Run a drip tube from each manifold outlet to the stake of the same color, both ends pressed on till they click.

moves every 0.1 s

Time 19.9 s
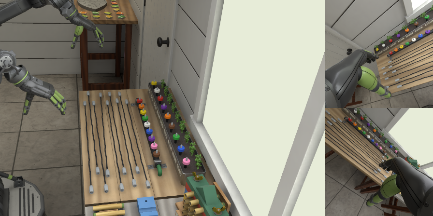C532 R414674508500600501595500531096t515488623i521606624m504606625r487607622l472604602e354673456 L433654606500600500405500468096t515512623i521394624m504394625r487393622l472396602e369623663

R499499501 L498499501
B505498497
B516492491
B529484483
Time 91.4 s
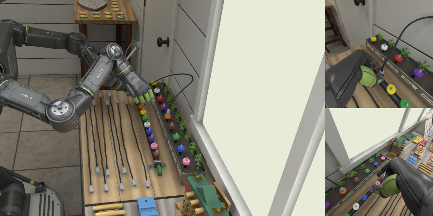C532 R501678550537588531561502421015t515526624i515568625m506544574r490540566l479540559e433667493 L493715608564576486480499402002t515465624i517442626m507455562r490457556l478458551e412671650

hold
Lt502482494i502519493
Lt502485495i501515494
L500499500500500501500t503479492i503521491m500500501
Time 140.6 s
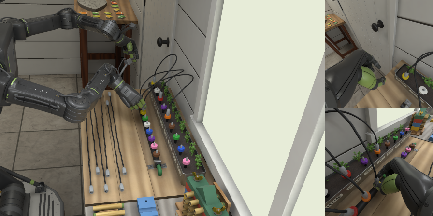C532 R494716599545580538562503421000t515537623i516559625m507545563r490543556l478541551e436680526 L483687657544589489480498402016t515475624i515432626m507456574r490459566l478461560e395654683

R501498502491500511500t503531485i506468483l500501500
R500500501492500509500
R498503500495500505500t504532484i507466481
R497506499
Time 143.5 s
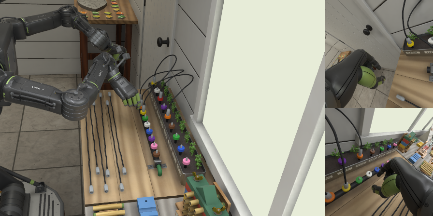C532 R485703576524596513574490433015t515526624i515568625m507543572r490541561l478540556e438668511 L464695648506598520440520423010t515471624i515435625m507456574r490460566l479461559e398649679

R500483444477484508500m499500502r500500502l501499503e495476461 L488510490512511513500e508485487
R500485446477484508500r500500502e492480463 L491510491512512513500e509487485
R499488448476484508500r500500502l500500502e490483466 L493511492512512513500e509490485
R499497452476483508500r500500502e490488470 L494512494512512513500e509488483
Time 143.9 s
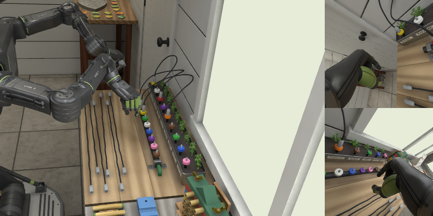C532 R485697551513598483589480459015t515526624i515568625m506543574r490541564l478539559e434659495 L459700645493592539424520439010t515471624i515435625m507456574r490460566l479461559e401643674

R499507457476483508500e489494474 L494512494512512513500
R499514461475483508500r500499501e490496479 L494512494512512513500
R499517463475483508500l501500500 L494512494512512513500
R498518463476483508500 L493513494512512513500
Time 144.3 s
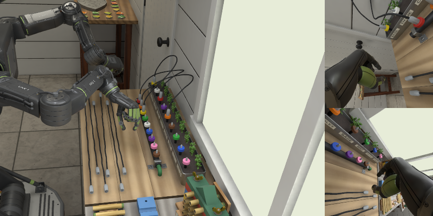C532 R485702532511587451598483490015t515526624i515568625m506543574r490540566l478539560e429656484 L457705643485580557411514457010t515471624i515435625m507456574r490460566l479461559e405641667

R498518463476483508500 L493512494512511512500
R497517465478484507500 L493511494511511511500
R497515469481487506500 L494510495510510510500
R498511477485490505500 L495508497507507508500
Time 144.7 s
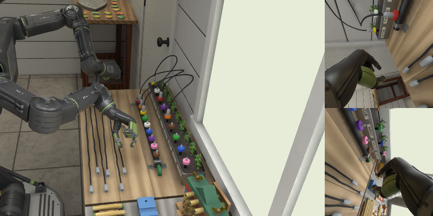C532 R484710516516568429598495517015t515526624i515568625m506543574r490540566l479539560e424658476 L454709641483566573404504474010t515471624i515435625m507456574r490460566l479461559e408643661

R499507485490493503500e496498493 L496505498505505506500
R499502494495496502500
R498499499
hold
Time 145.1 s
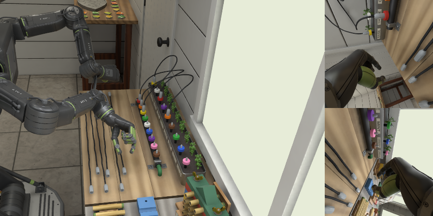C532 R484711511519562424597500524015t515526624i515568625m506543574r490540566l479539560e422657474 L453711641483561577402500479010t515471624i515435625m507456574r490460566l479461559e409643659

hold
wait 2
L499500502
R499498502
hold
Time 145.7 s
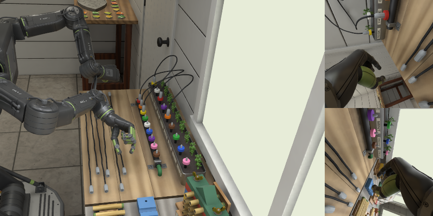C532 R484711512519562424597500524015t515526624i515568625m506543574r490540566l479539560e422657474 L453711641483562577402500478010t515471624i515435625m507456574r490460566l479461559e409643660

hold
hold
R499509500t500503500i500496499 L499508501
R500519500t501514497i502485496m500500498r500500498l500501498 L499519501
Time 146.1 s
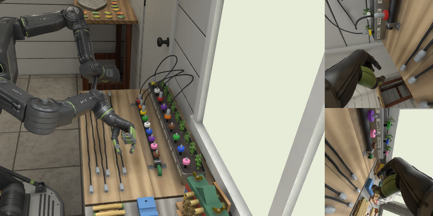C532 R484712512519562424597500524015t515526624i515568625m506543574r490540566l479539560e423658474 L453711641483562577402500478010t515471624i515435625m507456574r490460566l479461559e409644660

R501526500499500499500t500504499i501495499m500501500r501500500l500500499 L499527501500499500500
R502528500t501515496i502486496m500500498r500500498l500500498 L500530501e505518493
R501527500t500500501i500501501m500500501r500500501l500500501 L499528501e505515491
R499522500t501509498i501492498m500500498r500501498l500501499 L498523500e503515495
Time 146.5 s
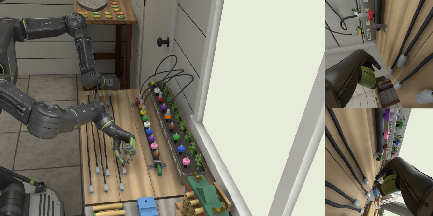C532 R485724511519561423597500524000t516538622i517555622m506543573r490540564l479539558e424663477 L454723641482562577403500477010t515471624i515435625m507456574r490460566l479461559e411652657

R499515501t499490503i498511503m500500502r500500502l500500501 L499516501e502514497
R500510501 L499512501e501508498
R501507501 L499508501e501506498
R500506500t501494501 L499505500
